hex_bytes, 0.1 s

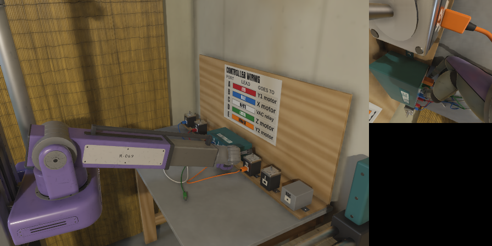R 174 670 1166, -4 0 100, -2 100 0, 10, tips 14 27 122, 15 69 123, 6 35 85, -9 31 74, -18 31 66. Base. Camera 716, -2 39 92, 100 4 0

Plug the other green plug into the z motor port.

8048017E5800800800E438008008008008008008008008007FD80480D800800800800800800
